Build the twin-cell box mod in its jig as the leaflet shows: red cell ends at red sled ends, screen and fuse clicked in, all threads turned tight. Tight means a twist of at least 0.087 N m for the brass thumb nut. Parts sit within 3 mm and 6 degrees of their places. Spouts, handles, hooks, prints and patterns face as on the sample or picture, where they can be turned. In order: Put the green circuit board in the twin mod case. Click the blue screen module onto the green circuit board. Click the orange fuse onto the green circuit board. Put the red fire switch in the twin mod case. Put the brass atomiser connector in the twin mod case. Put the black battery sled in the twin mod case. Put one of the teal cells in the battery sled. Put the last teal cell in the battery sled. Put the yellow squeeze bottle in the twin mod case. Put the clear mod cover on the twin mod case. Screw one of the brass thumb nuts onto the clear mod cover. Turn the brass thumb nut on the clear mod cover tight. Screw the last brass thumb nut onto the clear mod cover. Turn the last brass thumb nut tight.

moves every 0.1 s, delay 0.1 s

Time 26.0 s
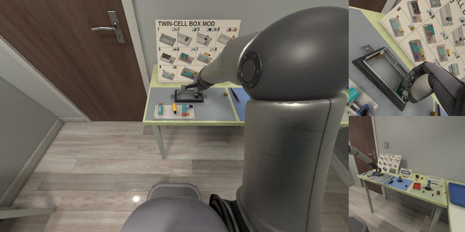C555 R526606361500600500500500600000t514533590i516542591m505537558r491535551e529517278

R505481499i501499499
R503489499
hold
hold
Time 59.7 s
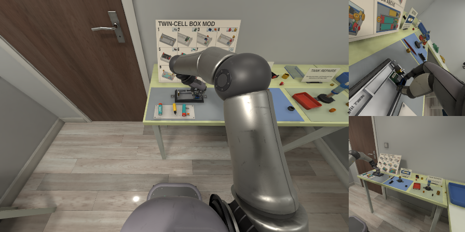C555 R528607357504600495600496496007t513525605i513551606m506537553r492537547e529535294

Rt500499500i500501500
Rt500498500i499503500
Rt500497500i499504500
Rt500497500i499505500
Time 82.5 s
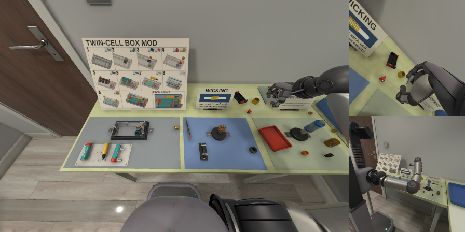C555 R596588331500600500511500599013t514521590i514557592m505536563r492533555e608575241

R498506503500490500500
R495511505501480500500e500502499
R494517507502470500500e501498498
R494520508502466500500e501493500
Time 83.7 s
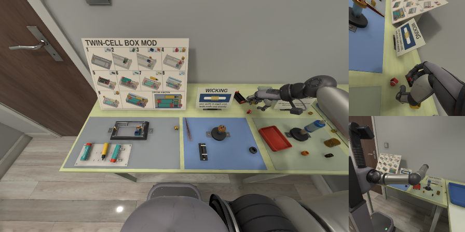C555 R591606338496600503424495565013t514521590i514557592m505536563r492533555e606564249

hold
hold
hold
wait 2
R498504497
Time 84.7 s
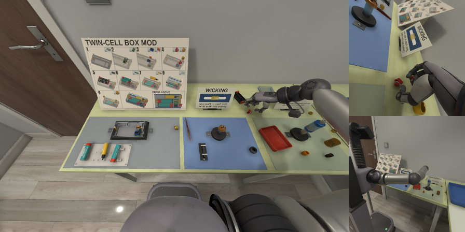C555 R590609337496600504420494560013t514521590i514557592m505536563r492533555e606563250

R498511499
hold
hold
hold
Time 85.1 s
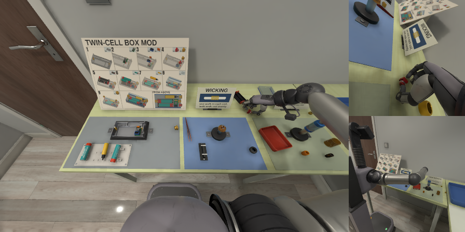C555 R590612336496600503420495560013t514521590i514557592m505536563r492533555e606564250

hold
Rt501505500i501495500
hold
Rt500504500i500495500
Rt500502500i500495500
Ri501495500
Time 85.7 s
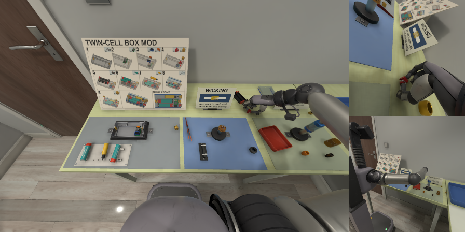C555 R590612336496600503421495560006t515526591i515553592m505536563r492533555e606564250

Rt500498499i500499499
Rt500501498i500498498m500500499r500501499
Rt500504497i500497497m500500497r500500498
Rt501505498i501496498r500500497
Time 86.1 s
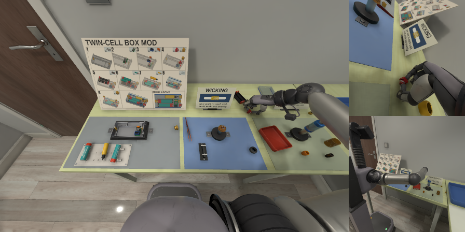C555 R590612336495600503421495560006t514525590i515551591m505536562r492534555e606564250

Rt501506498i501495498m500500497
Rm500500497r500500498
Ri501494498r500500498
Rm500500497r500500498
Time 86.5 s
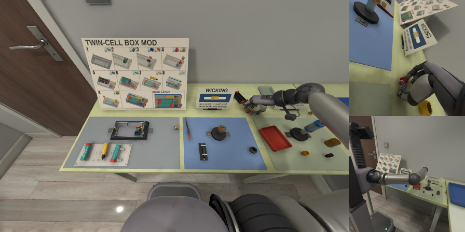C555 R590612336495600503421495560005t515526590i515550591m505537559r492534552e606564250

Rr500500498
R499497499
R499490499m500500498r500501498
R494483498500499500500
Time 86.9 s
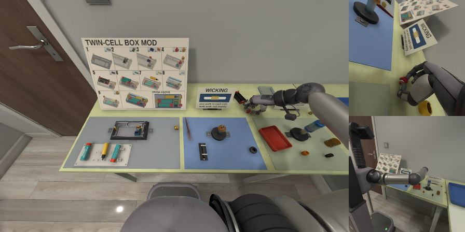C555 R590612336496600503420495560005t515526590i515550591m505537556r492534550e606564250

R485478496500496500500
R471477491500492500500m500501498r500501499
R457477487500489500500
R446479486500486500500
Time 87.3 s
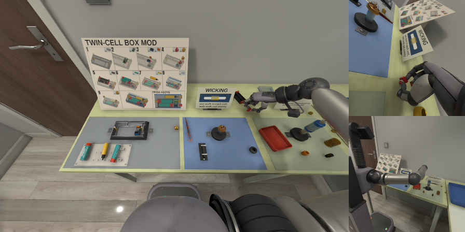C555 R585606335495600503418495557005t515526590i515550591m505537554r492535548e606563249

R440482488500485500500
R438485491500484500500r500501499
R437488493500484500500
R437490495500483500500
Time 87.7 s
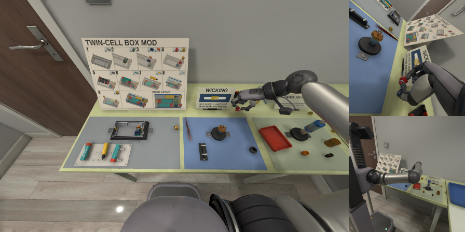C555 R566600331495600502410495543005t515526590i515550591m505538553r492536548e606560251

R436492496500483500500
R436492497500484500500
R436492496500484500500e480478531
R437491497500485500500e478480532
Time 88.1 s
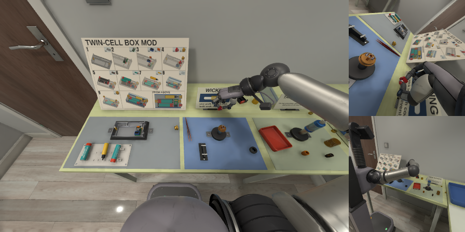C555 R545597329496600501403496524005t515526590i515550591m505538553r492536547e601550259

R438491497500486500500
R446493498500488500500
R457494499500491501500
R472496499
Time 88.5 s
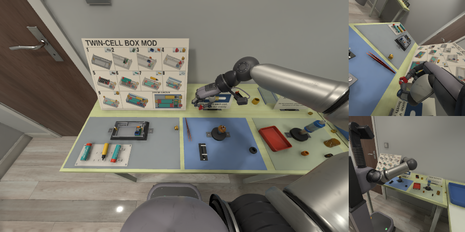C555 R524594328496600500400496507005t515526590i515550591m505538553r492536547e592543270

hold
R494498499
R498499499
hold
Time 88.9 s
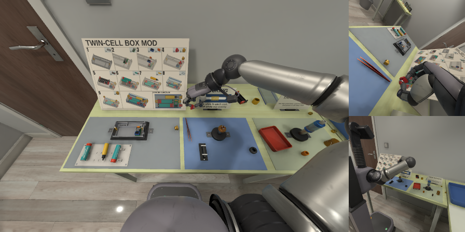C555 R517593328495600500400495503005t515526590i515550591m505538553r492536547e589542274

hold
B497503500
B490509500
B480519500
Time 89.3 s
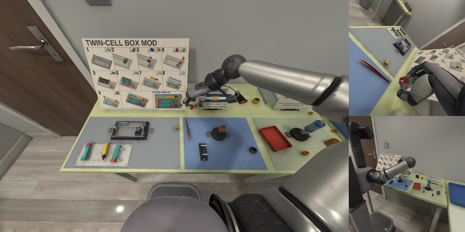C555 R517594328495600499400495503005t515526590i515550591m505538553r492536547e589542274

B470529500
R497498497501499499500 B461537499
B456542499
B453544500
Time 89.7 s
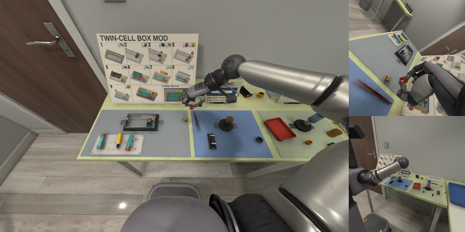C555 R517593328495600500400495502005t515526590i515550591m505538553r492536547e591541276

B454543500
B457540500
B463535499
B471527500
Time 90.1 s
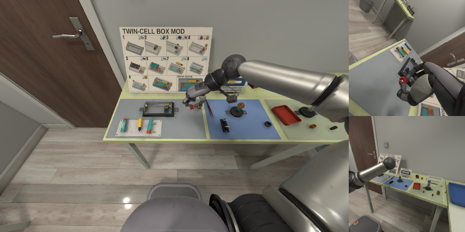C555 R517593328496600500400496502005t515526590i515550591m505538553r492536547e591542276

B481518500
hold
hold
hold
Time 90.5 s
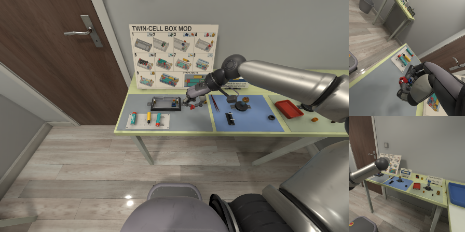C555 R517593329496600500400496502005t515526590i515550591m505538553r492536547e589542275

hold
hold
hold
hold
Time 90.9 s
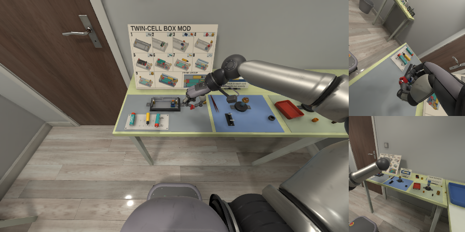C555 R517593328496600500400496502005t515526590i515550591m505538553r492536547e589542274

hold
R494502505
R487505511
R478509521
R471512528
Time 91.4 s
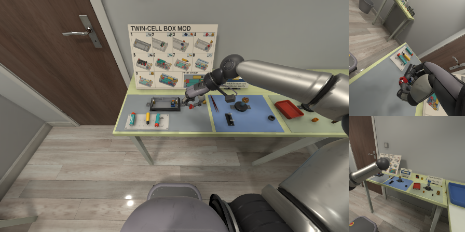C555 R515594330496600500400496502005t515526590i515550591m505538553r492536547e587541276

R467514533
R466516532
R474517524
R484516515
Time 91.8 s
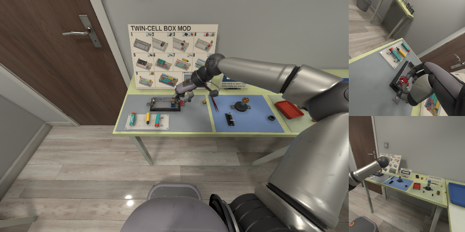C555 R506599340496600500400496502005t515526590i515550591m505538553r492536547e577542286

R493511506
hold
hold
hold
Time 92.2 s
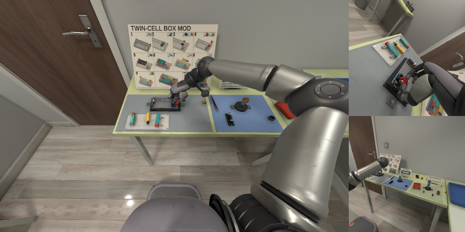C555 R502603344496600500400496502005t515526590i515550591m505538553r492536547e572544291

hold
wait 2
R499500500502498491500
R500502500503497484500
R499503500503496483500
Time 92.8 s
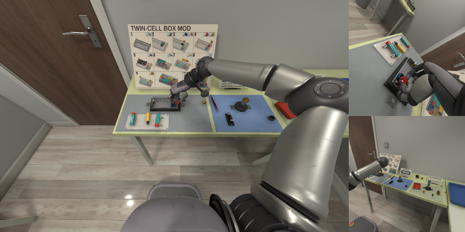C555 R502604344500600501400500501005t515526590i515550591m505538553r492536547e572544291

R499503499501498489500
R501502499
R502502499500500498500
R502502499
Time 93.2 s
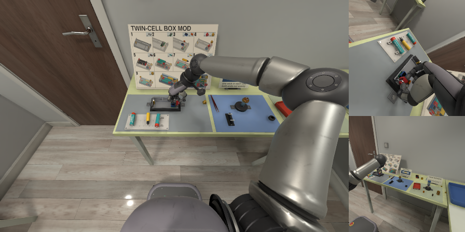C555 R503605344513599503401513499005t515526590i515550591m505538553r492536547e566539291

R500502499
R500504499
R499506499
R499509499
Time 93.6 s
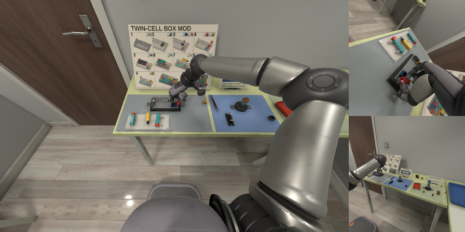C555 R503605344513599503401513498005t515526590i515550591m505538553r492536547e566539292

R498508500t500506498i501494498
R499506499
hold
hold
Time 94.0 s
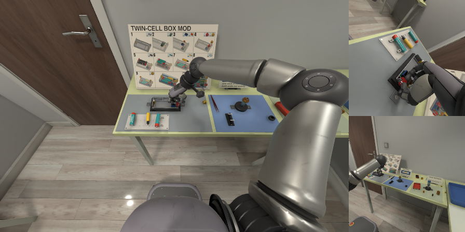C555 R502607344513599503401513498003t515527590i516548591m505538553r492536547e566540292

Rt501504498i501496498
Rt500501499i500498499
Rt500499500i500501500
Rt500498500i500502500
Rt500497500i500503500
Rt500498500
R500500499i499503501
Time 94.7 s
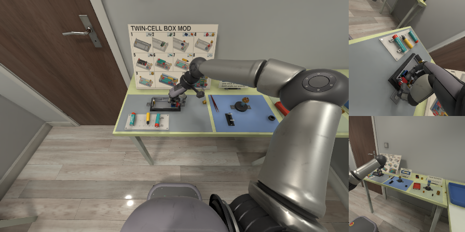C555 R502608344513599503401513499005t515526590i516549590m505538553r492536547e566540292

R499496499
R499491499500500501500i499503502
R499483501500500504500
R500478503499500508500i500502501m500499504r500499503
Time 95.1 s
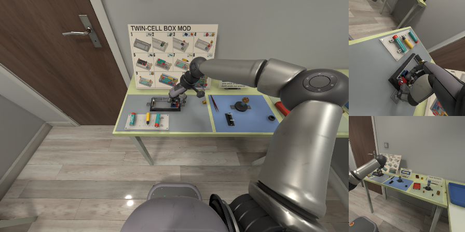C555 R503607344513599503401513498007t515525590i515552591m505538553r492536547e566540292

R501477504498500510500t500500501i500501500m500499506r500499504
R501481504497500510500m500499506r500499504
R500487503498500507500m500500505r500499505
Rm500500504r500499504
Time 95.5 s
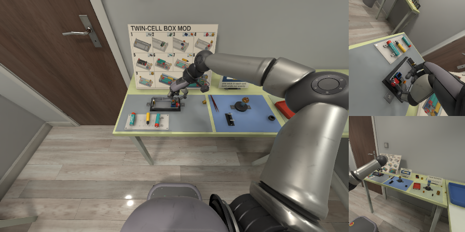C555 R503600345503600501400503498008t514525590i515553592m505536558r492535550e569541291

Rr500499504
hold
hold
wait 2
Re504506501
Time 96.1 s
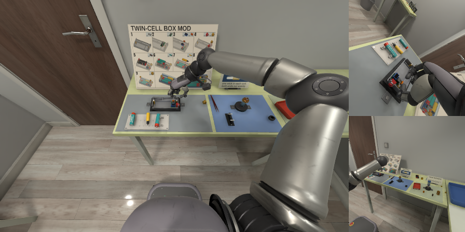C555 R503598346500600500400500498008t514525591i515554591m505536562r492534555e570542291

Re508515503
Re510521504
Re510524505
Re509524504
